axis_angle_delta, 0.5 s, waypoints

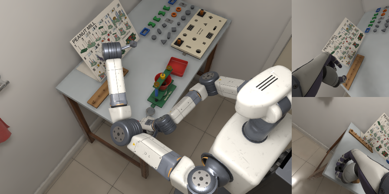R 452 103 16, 0 0 -100, 98 20 0, 14, tips 14 31 124, 24 60 125, 5 60 125, -10 43 56, -22 42 51. L 729 43 302, 0 0 -100, -94 33 0, 16, tips 15 -25 125, 15 -69 126, 6 -43 74, -10 -40 66, -21 -39 59. Base. Camera 45 480 1268, 38 -36 -85, -71 -70 -2

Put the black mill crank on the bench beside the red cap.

right position: 0.2 -0.4 3.7; gripper: 2.8; thumb: 0.0 -0.6 0.0; index: 0.0 0.8 0.0; middle: 0.0 1.0 0.0; ring: 0.0 -0.3 0.4; little: 0.0 -0.1 0.4
left position: 0.0 0.0 0.0; gripper: 1.5; thumb: 0.0 0.0 0.0; index: 0.0 0.0 0.0; middle: 0.0 0.0 0.0; ring: 0.0 -0.1 -0.1; little: 0.0 0.0 0.0
base: 0.0 0.0 0.0
